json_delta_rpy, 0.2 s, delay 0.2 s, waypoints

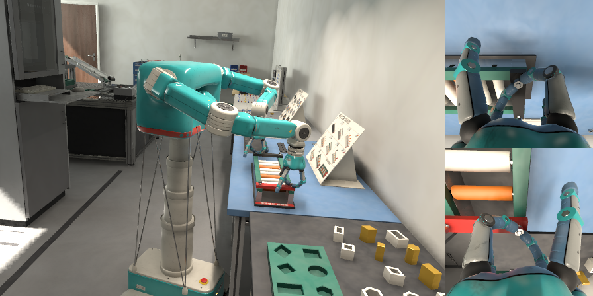R 559 -211 76, -1 0 -100, 89 -46 -1, 8, tips 0 -11 109, 83 0 119, 0 11 110, -85 0 117. L 334 152 75, 1 0 -100, -87 48 -1, 9, tips 0 11 110, 77 0 121, 0 -11 110, -79 0 120. Base. Camera 696 -1468 559, -30 91 -27, 94 33 6

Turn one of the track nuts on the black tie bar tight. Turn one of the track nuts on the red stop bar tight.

{"right": {"position": {"x": 0.2, "y": -0.1, "z": 0.1}, "rotation": {"roll": -0.2, "pitch": -0.4, "yaw": -1.3}, "grip": 0.11, "thumb": {"thumb_x": 0.0, "thumb_y": -2.4, "thumb_z": -0.9}, "index": {"index_x": 3.2, "index_y": 0.0, "index_z": -1.8}, "middle": {"middle_x": 0.0, "middle_y": 2.3, "middle_z": -0.8}, "ring": {"ring_x": -0.2, "ring_y": 0.0, "ring_z": -0.2}}, "left": {"position": {"x": -0.5, "y": -0.7, "z": -0.3}, "rotation": {"roll": -0.1, "pitch": 0.2, "yaw": 0.4}, "grip": 0.13, "thumb": {"thumb_x": 0.0, "thumb_y": 4.5, "thumb_z": -0.5}, "index": {"index_x": 4.0, "index_y": 0.0, "index_z": -2.0}, "middle": {"middle_x": 0.0, "middle_y": -2.4, "middle_z": 0.3}, "ring": {"ring_x": -3.0, "ring_y": 0.0, "ring_z": -2.0}}}
